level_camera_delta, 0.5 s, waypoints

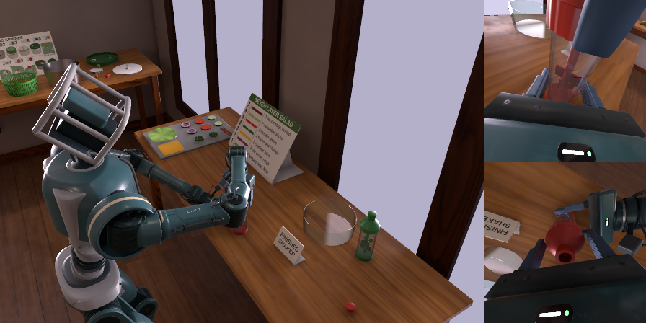R -29 1008 1246, 0 100 1, -91 0 41, 79. L -25 1106 1244, 87 32 -38, -40 1 -92, 58. Base. Camera 1961, -1 55 83, 100 2 0

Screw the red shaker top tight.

R500500500500500500450 L500500500500500500490
